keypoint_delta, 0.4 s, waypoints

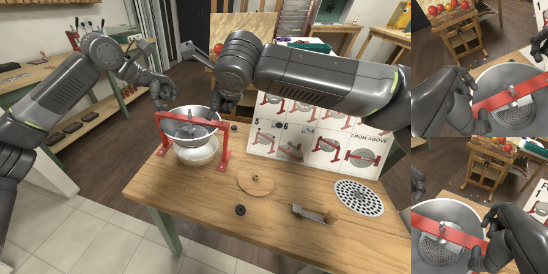R 14 258 415, -32 94 12, 35 0 94, 22, tips 16 21 107, 17 73 108, 7 43 74, -10 40 66, -22 39 60. L -119 257 461, 32 94 -12, -35 0 -94, 23, tips 17 -21 107, 16 -73 108, 6 -44 74, -10 -40 66, -21 -39 60. Base. Camera 1279, -1 65 76, 100 2 0

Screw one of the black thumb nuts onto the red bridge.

R510499477498501502506501508t500500500i500501500m500500500r500500500l500500500 L516499490497501501498501491t500500500i500499500m500500500r500500500l500500499 B520480531
